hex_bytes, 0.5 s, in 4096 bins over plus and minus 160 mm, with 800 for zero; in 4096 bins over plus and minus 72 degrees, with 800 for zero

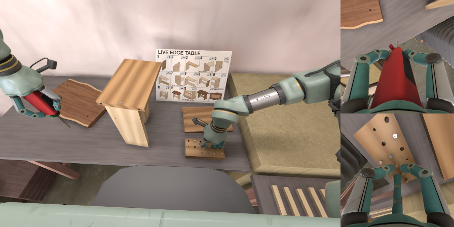R 179 590 271, 0 100 -1, 89 0 45, 17, tips 0 -16 146, 14 8 146, -14 8 147. L -411 365 304, 1 100 0, 100 -1 -5, 39, tips 0 25 145, 21 -17 146, -30 -11 146. Base. Head 2 53. Camera 1525, 0 80 60, 100 0 0

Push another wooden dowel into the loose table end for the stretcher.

7FF8048667FA80A7FDE22800800800800800800800800800800800800800800800D3D800800800800800800800800800800800800800800
